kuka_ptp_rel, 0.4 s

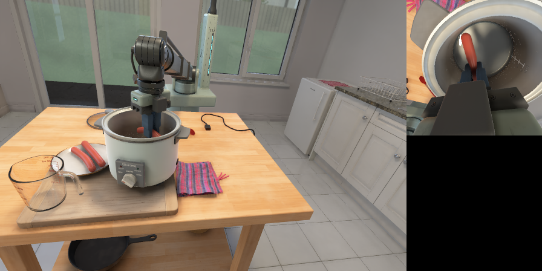R joints 18 105 261 256 0 -105 -50, 986 -298 1043, 0 0 -100, 54 -84 0, 14. Camera 1543 -333 1343, -83 29 -48, 27 96 11

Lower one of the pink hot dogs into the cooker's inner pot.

PTP_REL {A1 0.02, A2 -2.47, A3 -5.3, A4 -5.3, A5 0.00, A6 2.47, A7 -0.02}
GRIP(11.5)
